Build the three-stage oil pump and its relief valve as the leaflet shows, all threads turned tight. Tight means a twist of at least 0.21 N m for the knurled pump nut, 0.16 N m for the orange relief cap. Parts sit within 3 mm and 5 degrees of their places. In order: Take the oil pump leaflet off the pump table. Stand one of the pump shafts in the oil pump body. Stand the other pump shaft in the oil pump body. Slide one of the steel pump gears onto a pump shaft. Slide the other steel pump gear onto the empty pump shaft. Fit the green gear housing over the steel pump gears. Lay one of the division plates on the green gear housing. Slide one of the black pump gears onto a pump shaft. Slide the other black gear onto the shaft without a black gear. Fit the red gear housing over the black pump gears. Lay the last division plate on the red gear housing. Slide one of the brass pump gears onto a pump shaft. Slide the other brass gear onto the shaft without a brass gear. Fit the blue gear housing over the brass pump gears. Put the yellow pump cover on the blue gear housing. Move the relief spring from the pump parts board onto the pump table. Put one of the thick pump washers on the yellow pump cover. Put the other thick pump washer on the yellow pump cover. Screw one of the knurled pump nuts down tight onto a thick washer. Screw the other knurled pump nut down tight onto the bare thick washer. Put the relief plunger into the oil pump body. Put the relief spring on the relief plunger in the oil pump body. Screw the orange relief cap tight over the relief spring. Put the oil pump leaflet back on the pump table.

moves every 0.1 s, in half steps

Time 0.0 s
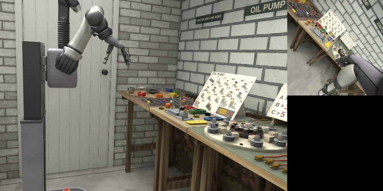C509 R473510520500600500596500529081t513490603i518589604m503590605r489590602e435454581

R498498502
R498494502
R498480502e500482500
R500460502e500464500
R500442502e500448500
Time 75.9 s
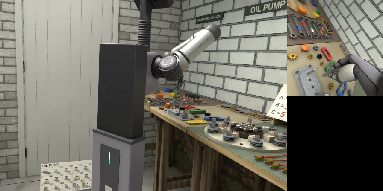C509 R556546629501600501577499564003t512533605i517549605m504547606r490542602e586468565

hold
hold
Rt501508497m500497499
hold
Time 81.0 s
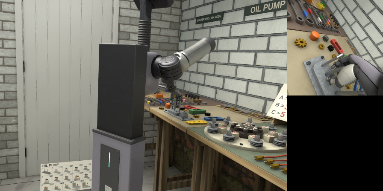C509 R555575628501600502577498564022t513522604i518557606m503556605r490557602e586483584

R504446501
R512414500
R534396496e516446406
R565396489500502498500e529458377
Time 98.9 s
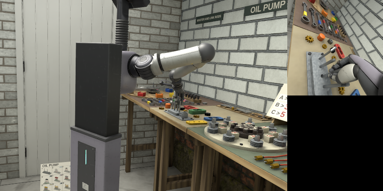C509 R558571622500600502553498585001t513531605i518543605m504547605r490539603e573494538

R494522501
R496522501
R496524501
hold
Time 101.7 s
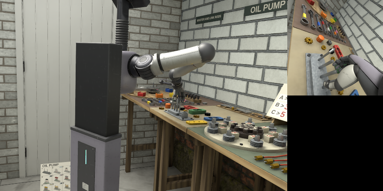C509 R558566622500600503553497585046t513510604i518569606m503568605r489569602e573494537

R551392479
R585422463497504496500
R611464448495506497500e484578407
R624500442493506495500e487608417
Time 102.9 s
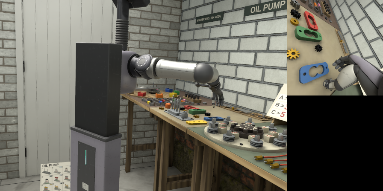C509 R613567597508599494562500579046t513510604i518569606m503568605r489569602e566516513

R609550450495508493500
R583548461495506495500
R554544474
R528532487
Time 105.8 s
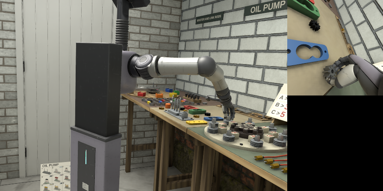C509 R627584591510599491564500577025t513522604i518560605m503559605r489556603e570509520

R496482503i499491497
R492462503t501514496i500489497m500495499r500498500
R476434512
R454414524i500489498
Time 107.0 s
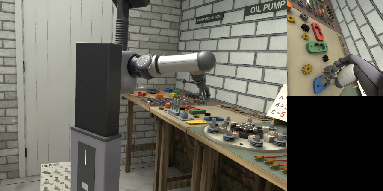C509 R592562610511599491564500577023t513523604i518559605m503558605r489554603e570503520

R368472570500498500500e513418585
R368474568
R368474568
R372476567
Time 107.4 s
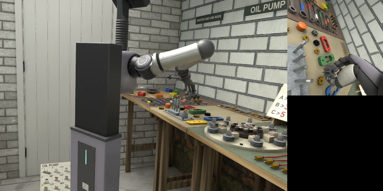C509 R572558620511599491563500577023t513523604i518559605m503558605r489554603e571490535

R383482561
R399488552500498502500
R427500537
R455508522
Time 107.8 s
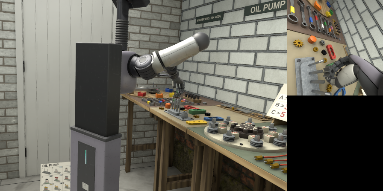C509 R557556628511599491563500578023t513523604i518559605m503558605r489554603e569481551

R477510510
hold
hold
hold
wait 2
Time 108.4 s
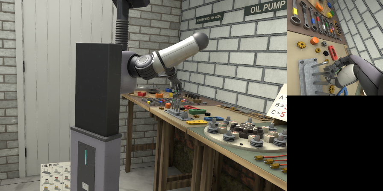C509 R555558628511599491563500578023t513523604i518559605m503558605r489554603e569481554

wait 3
R498506500502500498500
R498514498503498495500
R498526498
R498534498
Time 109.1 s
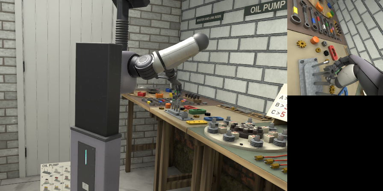C509 R556560628512599492562498578023t513523604i518559605m503558605r489554603e569481554

R498550500
R498564500e513534530
R498574500
R498576500
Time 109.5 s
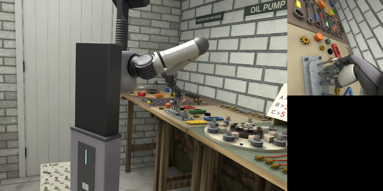C509 R556570628513599492562498578023t513523604i518559605m503558605r489554603e571485558

R498566500
R498550500
R498530500
hold
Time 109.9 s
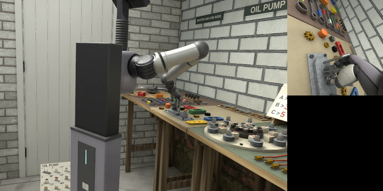C509 R556578628512599493562498578023t513523604i518559605m503558605r489554603e572490563

hold
hold
hold
R496500501t500510497i500492498
Rt500504499i500497499m500499499
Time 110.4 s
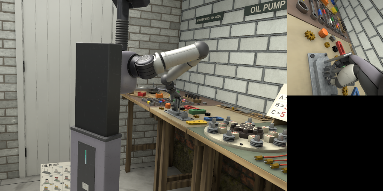C509 R556578628512599493562498578023t513523604i518559605m503558605r489554603e572491563

Rt500499500i500501500m500501500r500501500
Rt500498500i500502500m500503500r500503500
Rt500497500i500503500m500503500r500504500
Rt500496500i500504500m500504500r500505500
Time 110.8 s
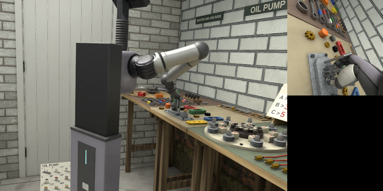C509 R556578628512599493562498578028t512520604i518561605m503560605r489556603e572491563

Rt500490500i500510500m500508500r500513500
Ri500507500
Ri500504500
hold
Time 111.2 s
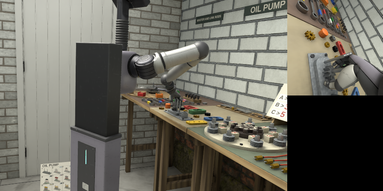C509 R556578628512599493562498578045t512511604i518569605m503568605r489569603e572491563

R498496502
R498484502
R496464503
R496430501
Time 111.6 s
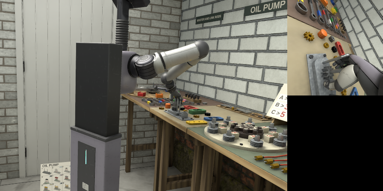C509 R556576628512599493562498578046t512510604i518569605m503568605r489569603e572490562

R496402503
R501384518
R507386539e478450479
R515414575500496500500e479466518
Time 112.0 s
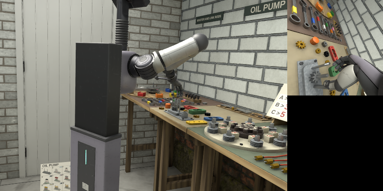C509 R556559631513599493562498578046t512510604i518569605m503568605r489569603e569482557

R522450604498494500500e482484558
R528490623498492500500
R531518631498492500500
R531536633500490500500
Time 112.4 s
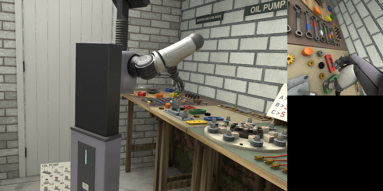C509 R561557649512599492559499581046t512510604i518569605m503568605r489569603e566480568

R529546631502490502500
R528558625502490500500
R526568613502490500500e482568595
R520576590500492500500
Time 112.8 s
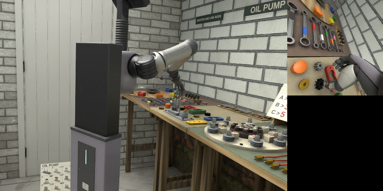C509 R565566668512599492555500584046t512510604i518569605m503569605r489569603e563487584

R515578562
R509566537502496500500
R503548518
R499528506
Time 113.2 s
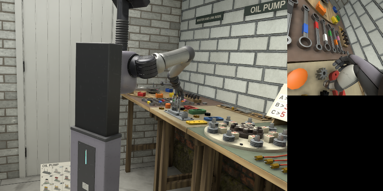C509 R567575675512599493553500585046t512510604i518569605m503569605r489569603e561496592

hold
hold
hold
hold
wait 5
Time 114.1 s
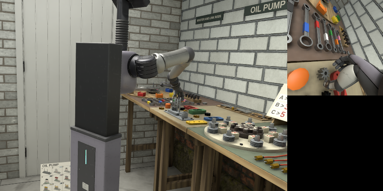C509 R567577675512599493553499585046t512510604i518569605m503569605r489569603e561497592

R498516500
R500532498498500500500
R500540498
R500538498
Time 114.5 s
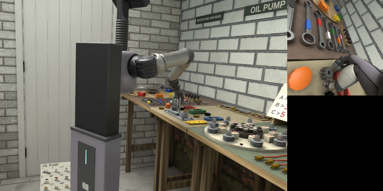C509 R567581675512599492553500585046t512510604i518569605m503569605r489569603e561499593

R498526498
hold
hold
hold
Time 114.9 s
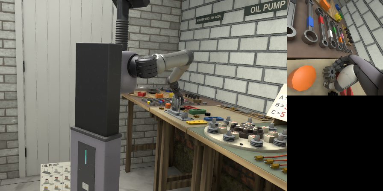C509 R567584675512599492553500585046t512510604i518569605m503569605r489569603e560500594

hold
Rt500505500i500496500m500496500r500496500
Rt500513500i500488500m500488500r500488500
Ri500488500m500488500r500488500
Rt500502500i500499500m501500500r500494499
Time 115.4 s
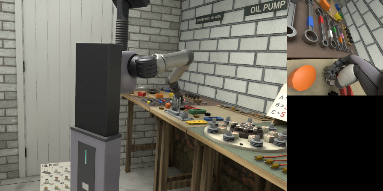C509 R567584675512599492553500585027t512520604i518559606m503558605r489558603e560500594

Rt501506499i500498499m500501500r500497499
Rt501511497i500494498m500499499
R498494500t502514497i499492498m500496499
R498480498t501512497i499492498
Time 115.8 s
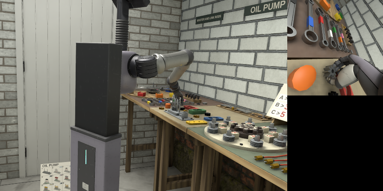C509 R567584675512599492553500585024t513523603i518560605m504559605r489557602e560500594

R497460494t501513497i499490498m500496499r500498500e506482487
R494432479500506500500m500495499r500497500e511460468
R492408457500512500500t501508499i500492499m500497500e515440449
R485398427500520500500t501510497i500491498m500497499e517426432
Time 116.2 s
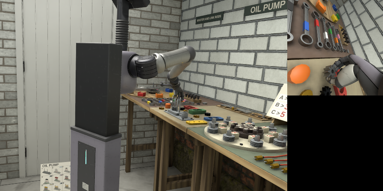C509 R566574671512599492556500583024t512522604i517559605m503559605r489554602e562496591

R481402402500526500500t501512497e518424420
R477416382500530500500t501514496i500490498m500496499
R475428370500532500500
R474438364500532500500t501515496i500489498m500495499r500499500
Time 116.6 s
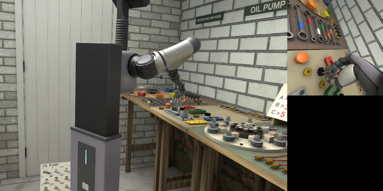C509 R564561654510599491568500574024t512523604i518559605m503559605r489554602e565484578

R474442360498534500500
R474448360498534500500e508466395
R474456362498534500500e506478397
R476480376498530500500
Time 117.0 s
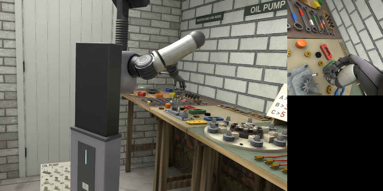C509 R560553632508599489579500561023t512523604i518559606m503558605r489553602e566478562

R480504398498524498500
R486522431
R491528463
R493522485
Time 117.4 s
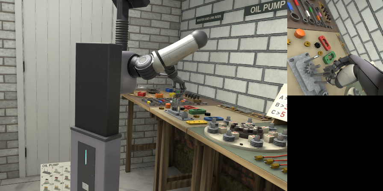C509 R558556622508599488584500554023t512523604i518559606m503558605r489553602e567478554

hold
hold
R498500500
hold
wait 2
